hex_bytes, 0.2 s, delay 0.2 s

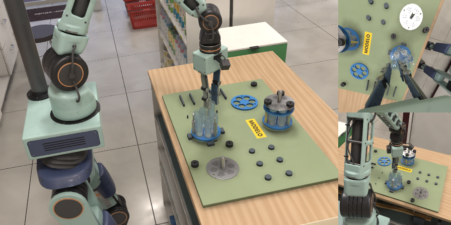R 91 693 1074, 1 100 1, -75 2 -67, 24. Base. Camera 832, -4 56 83, 100 7 0

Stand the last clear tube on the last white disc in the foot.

80680783A800800800E5B800800800
